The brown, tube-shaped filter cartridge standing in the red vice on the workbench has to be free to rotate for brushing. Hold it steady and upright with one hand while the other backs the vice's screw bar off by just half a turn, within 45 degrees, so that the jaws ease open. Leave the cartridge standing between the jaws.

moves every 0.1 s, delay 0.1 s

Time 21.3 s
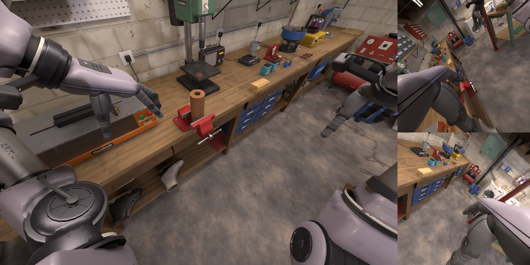C551 R586563310500600500580500560096t515488623i526605624m505606625r484606622l460602603e552578245 L462557305500600500420500440096t515512623i526395624m505394625r484394622l460398603e373547307 E553551

hold
B500499503
B501497510
B501494519
B502491529
B503488539
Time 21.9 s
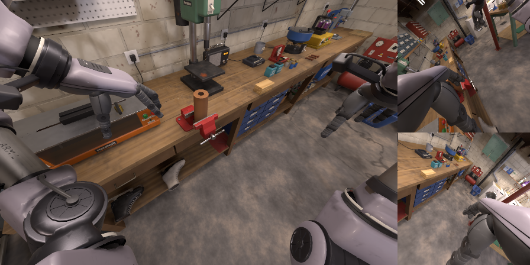C551 R586563310500600500580500560096t515488623i526605624m505606625r484606622l460602603e552578244 L462557305500600500420500440096t515512623i526395624m505394625r484394622l460398603e374547309 E553551

B504485549
B504482556
B505480562
B506479567
B506478572
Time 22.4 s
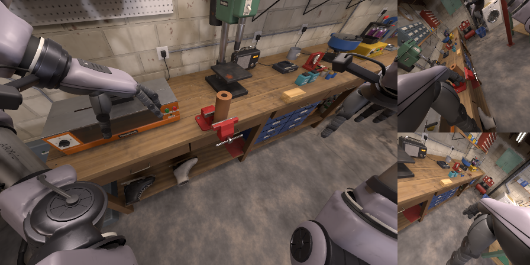C551 R586563310500600500580500560096t515488623i526605624m505606625r484606622l460602603e552578243 L462557305500600500420500440096t515512623i526395624m505394625r484394622l460398603e375547311 E553551

B506477576
B507475580
B507475580
B507476578
B507476579
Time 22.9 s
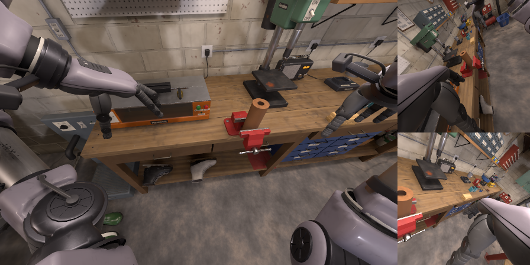C551 R586563310500600500580500560096t515488623i526605624m505606625r484606622l460602603e552578243 L462557305500600500420500440096t515512623i526395624m505394625r484394622l460398603e375547311 E553551

B506477575
B506477572
B506479567
B505482559
B504484553
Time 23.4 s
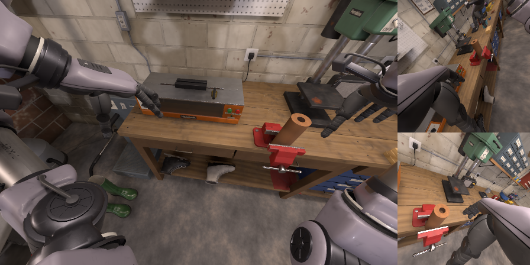C551 R586563310500600500580500560096t515488623i526605624m505606625r484606622l460602603e552577243 L462557305500600500420500440096t515512623i526395624m505394625r484394622l460398603e375547310 E553551

B503485546
B503488537
B502491528
B501495518
B500498508
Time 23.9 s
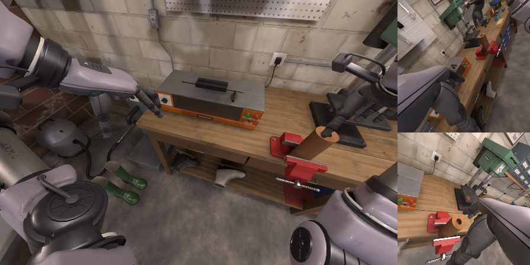C551 R586563310500600500580500560096t515488623i526605624m505606625r484606622l460602603e552578244 L462557305500600500420500440096t515512623i526395624m505394625r484394622l460398603e374547308 E553551

hold
hold
hold
E487498
E461495
E428491
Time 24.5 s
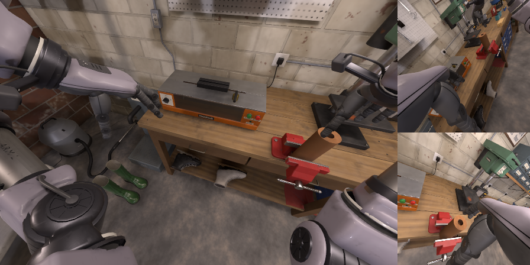C551 R585563311500600500579500561096t515488623i526605624m505606625r484606622l460602603e552578245 L461557304500600500421500439096t515512623i526395624m505394625r484394622l460398603e372547306 E552551

E396487
E373485
E364484
E371484
E390487
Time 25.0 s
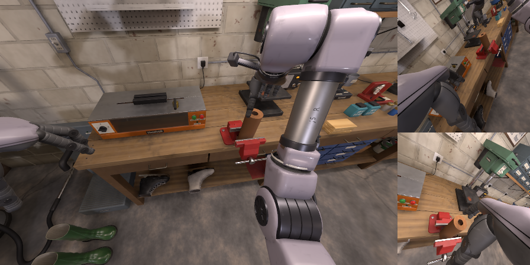C548 R534564343500600500537500593096t515488623i526605624m505606625r484606622l460602603e539579270 L430558275500600500463500407096t515512623i526395624m505394625r484394622l460398603e353548231 E522547

E422490
hold
hold
hold
hold
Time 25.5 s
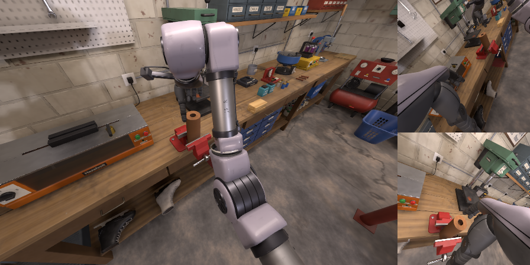C545 R487565348500600500497500600096t515488623i526605624m505606625r484606622l460602603e520580283 L419559244500600500503500400096t515512623i526395624m505394625r484394622l460398603e366549173 E498544

hold
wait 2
Rt519510501i501509496m500488501r501492501l502491505
Rt518518502i501507497m500482501r502482503l503489505
Rt513533503i501507497m500483501r502482503l503486506
Rt502540499i501507497m500483499r502482501l503486504
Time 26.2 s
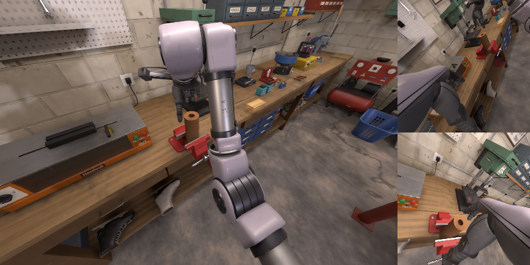C545 R486565348500600500497500600092t529496625i526610623m505597626r485599623l462595607e520580283 L419559243500600500503500400096t515512623i526395624m505394625r484394622l460398603e366549172 E498544

Rt500542493i501507497m500483498r502483499l503485503
Rt500541486i501507496m500483497r502483498l503485502
Rt501538480i501507496m500484496r501483497l503485501
Rt500533475i501509494m500484494r501484496l503485500
Rt500528473i501510493m500485493r501484495l503485499
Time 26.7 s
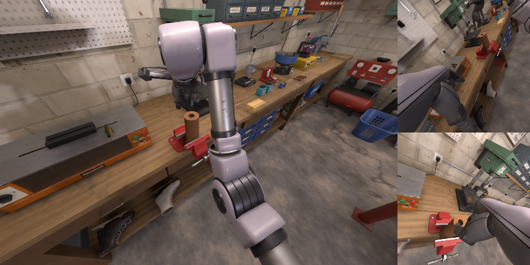C545 R486565348500600500497500600024t532556614i527619618m505571623r487571623l467573612e520580283 L419559243500600500503500400096t515512623i526395624m505394625r484394622l460398603e366549172 E498544

Ri501509493m500486492r501485494l503485498
Ri501508494m500486491r501485493l503486497
Rm500487491r501486492l503486496
R501500501m500488490r501487491l503486495 L500501502
R508502507503503502500m500489490r501488490l503487494 L500504510502501498500
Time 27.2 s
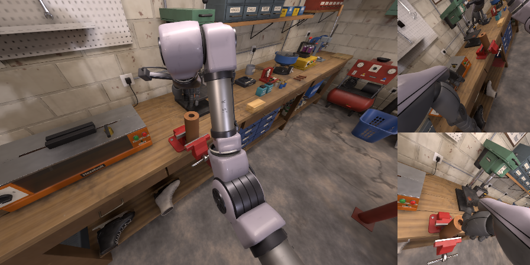C545 R486565348500600500497500600000t532583588i529632609m505548611r489547613l471550608e520580283 L419559243500600500503500400096t515512623i526395624m505394625r484394622l460398603e366549172 E498544

R516504513507507503500m500490489r501488489l503487493 L501507519503503495500
R526507519510510504500m500491488r501489489l502491494 L504511530504504492500
R532508522512512505500m500492488r501490488l501494495 L506513537505504490500
R534508521513512505500m500493487r501491488l501496496 L508513537506504490500
R532508517513511504500m500495489r500494489l501497496 L509511535505503491500e494543561
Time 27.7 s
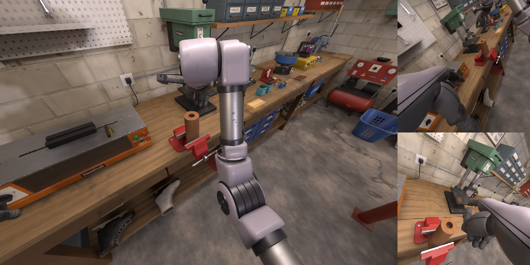C545 R497568356495599514511486598000t532584587i529633608m505532594r490529597l475533599e524589284 L421563256512599505498506400096t515512623i526395624m505394625r484394622l460398603e359561191 E498544

R535509515515511504500m500498491r500497491l500497496 L512511537505503490500
R538511513517510503500m500500493r500499494l500498496 L513512540504503490500e505535544
R543515512519510501500m500501495r500500495l500498496 L515512545504503488500e513548561
R545517511521510500500m500502495r500501495l500498496 L518511549503502488500e524554568
R542519507522509499500m500502496r500501495l500498496 L518510547502501489500e531547562
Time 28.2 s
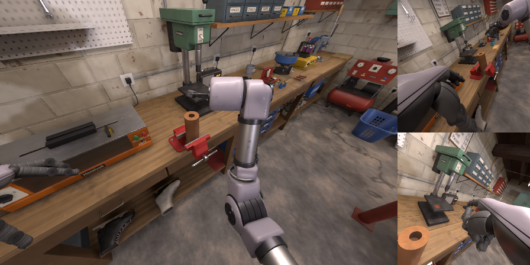C544 R517573365495590544531459586000t532583587i529633608m505528579r491523583l476528593e532608281 L429569278532594512494514401096t515512623i526395624m505394625r484394622l460398603e360584222 E498544

R541522504522509497500m500503496r500501495l500499496 L519509547501501489500
R540524501521509496500m500503496r500502495l500499496 L519508545500500490500
R540527500521509496500m500503496r500502495l500499496 L519507544499500491500
R538531498520508496500m500503496r500502496l500499496 L518507541499500492500
R536535496519508495500m500503496r500502496l500499496 L517507539498500492500
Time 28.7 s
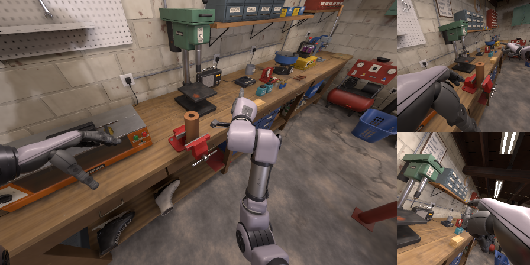C544 R540584368509565576541428556000t532584587i529633608m505533572r490525575l476526586e543634266 L440574303551586511495515401096t515512623i526395624m505394625r484394622l460398603e380606251 E498544

R534538493519506495500m500503496r500502496l500499496 L517507538497499492500
R530541491518503494500m500503496r500502496l500499496 L517507537497499493500
R525545489517499492500m500503496r500503496l500500496 L518507536497499494500
R516547486514494490500m500503497r500503496l500500496 L517507536497499495500
R506548485511490488500m500503498r500503496l500500496 L517506534497499495500
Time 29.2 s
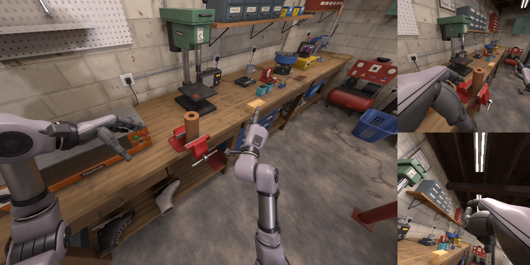C545 R558604365521534592535410525000t532584587i529633608m505537566r490528568l476525580e556652244 L450578323562578506497509400096t515512623i526395624m505394625r484394622l460398603e400614264 E498544

R496546486507486486500r500503496l500500496 L516506532497499495500
R488544488503482486500r500503496l500500496 L515506532498498496500
R483539488500480486500r500503497l500501496 L515505531498498497500
R481534489499480485500r500503497l500501496 L514505528498498497500
R480532488498480485500r500504497l500501496 L513505527498497498500
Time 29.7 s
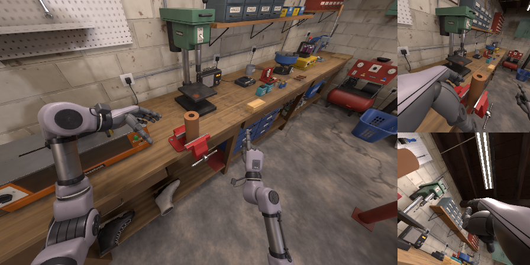C545 R554628357500521598504402521000t532584587i529633608m505540564r489533562l476525574e566658226 L460581341569573502499503400096t515512623i526395624m505394625r484394622l460398603e415614272 E498544

R480531486498479485500l500501496 L513504526499497498500
R481529484498479485500l500501496 L513503525499497498500
R482527483497480485500l500501496 L512504523
R482525482496480484500l500502496 L512504522500498500500
R481521481494481484500l500502496 L510504521500497500500
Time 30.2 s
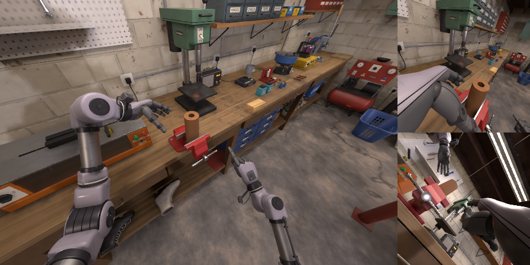C545 R542645348471529591468407519000t532584587i529633608m505540564r489537559l475527567e574658220 L467583355571570502503500400096t515512623i526395624m505394625r484394622l460398603e424611277 E498544

R479517482492483483500l500502497 L510503520500497499500
R476511483490486483500l500502497 L510503518500497500500
R474503484488488483500l499502497 L510503517500497500500
R476497485487490483500l499502497 L509503516500497500500
R481493486486494485500l499502497 L508504514
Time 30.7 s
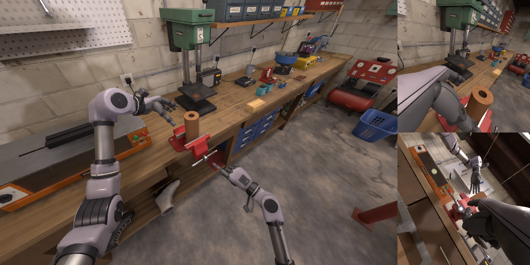C545 R529654338459554573436426519000t532584587i529633608m505540564r489537559l475530562e568659220 L473585366571570505508499400096t515512623i526395624m505394625r484394622l460398603e431607280 E498544

R486490487487497487500l499502497 L508504513501498501500
R492490489489500490500l499503497 L508503511
R497494493492501493500l499503497 L506502508
R499497497l499503497 L503501503500499500500
hold
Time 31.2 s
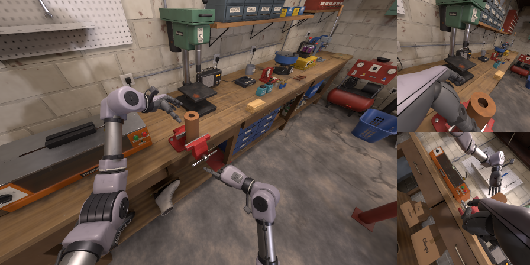C545 R523651331469576557421446529000t532584587i529633608m505540564r489537559l474534557e552659225 L477587372570571507510500401096t515512623i526395624m505394625r484394622l460398603e435604282 E498544

R500500499499500500500
hold
hold
hold
R497499503t500499499 L509510499t500499500i500501500m500501500r500501500l500501500
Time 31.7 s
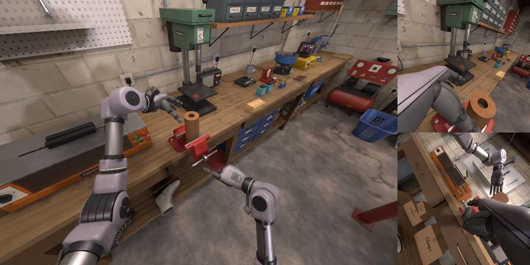C545 R523651330470577556421447530000t532584587i529633608m505540564r489537559l473536555e551659226 L478587372570571508511500401096t515512623i526395624m505394625r484394622l460398603e435604282 E498544

R494498505 L519519499t500496501i500504501m500505500r500505500l501503502
R492498507 L525525499t500493501i499507501m500508500r501508500l501505503
R490498509t500500499 L525525500t500490501i499509501m500510500r501510500l502507504
R488498511 L521521501t500489500i499511500m500511500r501510500l501507503
R488498511501500500500 L515515501t500489500i499511500m500511500r501511500l502507503
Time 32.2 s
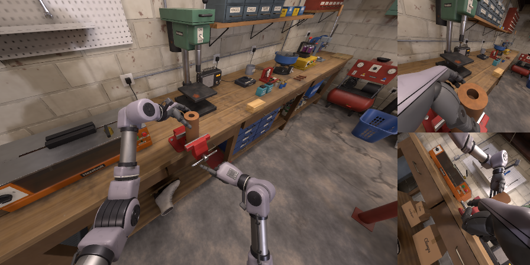C545 R519650334470577556421447530000t532583586i529633608m505540564r489537559l473536555e547658229 L488598372570571508511500401085t515503624i525404626m505403625r485403622l462404606e441611279 E498544

R488498512 L507507501t500489500i499510500m500511500r501511500l502508502
R489499512 L502503500t500489500i499510500m500511500r501511500l502509502
R490499512 Lt500494500i499510500m500511500r501511500l502507501
R492500510 Lt500494500i500499500m500499500r500503500
R494499508 Lt500486500i500501500m500500499r500499500
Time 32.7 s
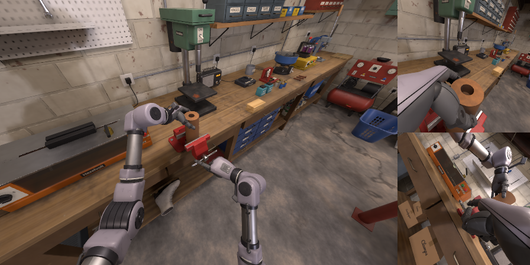C544 R513649341470577557421447530000t532583586i529633608m505540564r489537559l473536555e540655234 L491601372570571508511500401063t515494624i524417626m505416626r486419622l464416610e444613278 E498544

R495500506 Lt501476498i500504500m500501499
R497500504 Lt501479498i500508499m500505499r500503500
Lt501480498i499511499m500509499r500504500l500502500
Li499512499m500510499
hold
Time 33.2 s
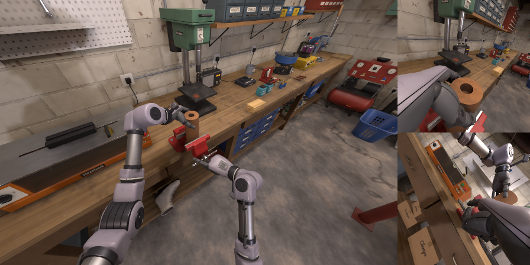C545 R512649343470577557421447530000t532583586i529633608m505540564r489537559l473536555e538653237 L491601372570571508511500401061t515490625i524415625m505413625r486416622l465418610e444613278 E498544

Ll500501500
hold
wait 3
R500506500503498497500t500500502
R499512500507497495500
R500515501509497493500
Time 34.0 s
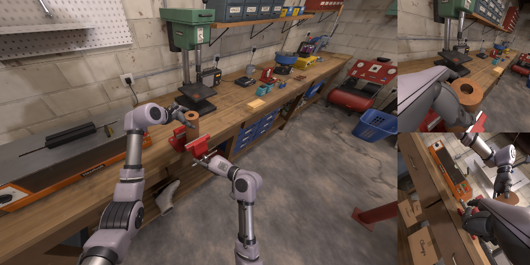C544 R512651343471576559419448526000t532583587i529633608m505540564r489537559l473536555e538654236 L491601372570571508511500401061t515490625i524416625m505413625r486417622l465419610e444613278 E498544

R501516504509497492500 L499500500
R505520507511497491500i500497502
R510523510513497489500i499494505
R515521514514497488500i499491507
R518517517515496488500i499488509
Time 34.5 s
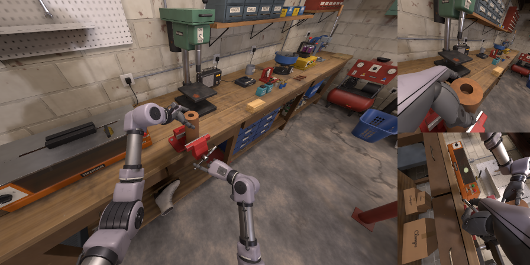C544 R515659347478566572410457511000t532583588i529635606m505540564r489537559l473536555e541655234 L491601372570571508511500401061t515490625i524416625m505413625r486417622l465419610e444613278 E498544

R522511520515496488500i499489509
R524505522514497488500
R525498523514497488500
R526491523515497488500i499494504
R525483522515497488500i500501500
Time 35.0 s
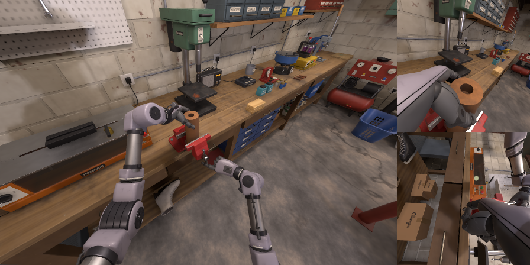C545 R526661358483548586403476495000t532583588i529629611m505540564r489537559l473536555e552654240 L491600372570571508511500401061t515490625i524416625m505413625r486417622l465419610e444613279 E498544

R522478520514498489500i501506495
R517473517514498490500i501506494
R513471513512497491500i501506494
R508474509510498493500i501505495
R505479507507499495500
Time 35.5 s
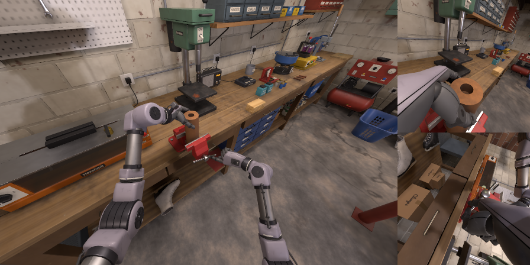C545 R535648366485529595401498485000t532583588i529635606m505540564r489537559l473536555e561650247 L491600372570571508511500401061t515490625i524416625m505413625r486417622l465419610e444613279 E498544

R502488503504500498500i501505494
R500495501i500502498
L500500500
Ri500502498
R500501499t498485517i497476517m500498517r501497515l501497511 Lt501485499i499508500m500506500
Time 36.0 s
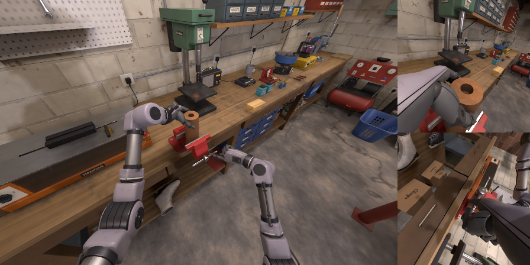C545 R536644367486524596401502485000t532583588i530639602m505540564r489537559l473536555e561649248 L491601372570571508511500401061t515490625i524416625m505413625r486417622l465419610e444613279 E498544

R503504492t489442536i492425521m500522553r499518552l499507540 Lt500495500i500503500m500502500r500501500
R508508484t486433534i492422518m500545559r497549560l493537553 Lt500501500i500499500m500499500r500499500
R514510475t486443520i496459505m500548541r496553545l490551543 Ll500499500
R519508470t491460504i501510501m500536513r497542515l490550516 L499500500i500499500m500499500r500498500l500498500
R521506469t496475500i502526503m500521502r498520502l494527499 L496496499t500501500i500499500m500499500
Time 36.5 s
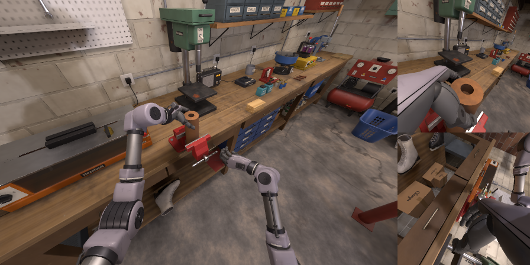C545 R541647359486524596401501485042t518517625i522569623m505581625r486581621l466574611e566652242 L491601372570571508511500401065t515492625i524414625m505412625r486416622l465419610e444613279 E498544

R522504469t498482499i502526501m500516500r499514500l497515495 L491491499t500502500i500497500m500497500r500497500l499497500
R520502470t499486499i502518499m500514500r499512500l498511496 L483482498t500508500i501493500m500494500r499492500l498493499
R518501474t500488498m500511499r499510500 L476475497t500512500i501489500m500491500r499489500l498489498
R515501480t500492499i501507499m500507500r499508500 L470470497t500512500i501488500m500489500r499488500l498488496
R512500485m500504500r499506500l498507497 L469468497t500510499i501491500m500489500r499489500l498489496
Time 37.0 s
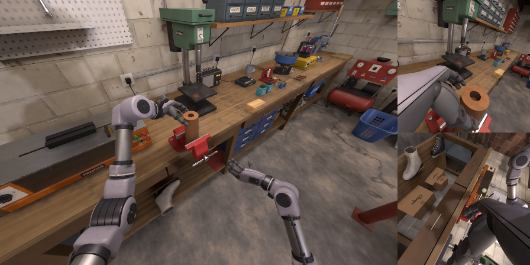C545 R551648343486524596401501485096t515490623i526602625m505604625r484602622l462596606e583654225 L482592371570571508511500401083t515502625i525405626m505405625r485406622l463409608e439609280 E498544

R506500492 L468468497t500508498i501492499m500491500r499489500l498491496
L470470496
L476475497
L483482498
L491491499
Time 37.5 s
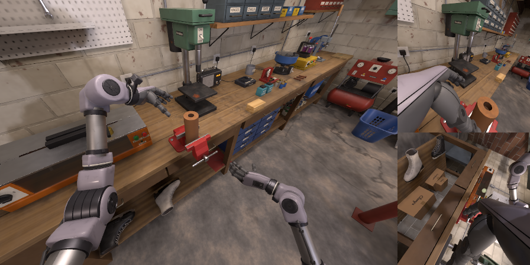C544 R554648340486524596401501485096t515488623i526605625m505606625r484607622l460602603e589653220 L467576370570571508511500401096t515512623i526396625m505394625r484394622l460398603e428599282 E498544

hold
hold
hold
hold
hold
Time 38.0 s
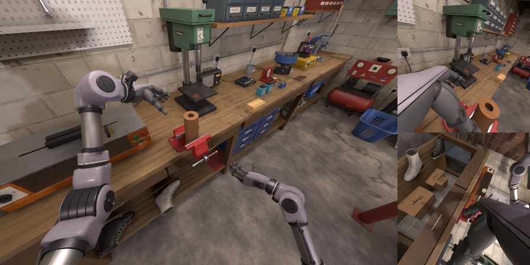C545 R554648340486524596401501485096t515488623i526605625m505606625r484607622l460602603e589653220 L465575369570571508511500401096t515512623i526395625m505394625r484394622l460398603e427597283 E498544

hold
hold
hold
hold
hold
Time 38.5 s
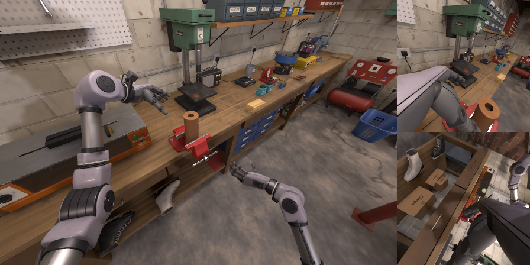C545 R554648340486524596401501485096t515488623i526605625m505606625r484607622l460602603e588653220 L466575369570571508511500401096t515512623i526395625m505394625r484394622l460398603e427597283 E498544

done
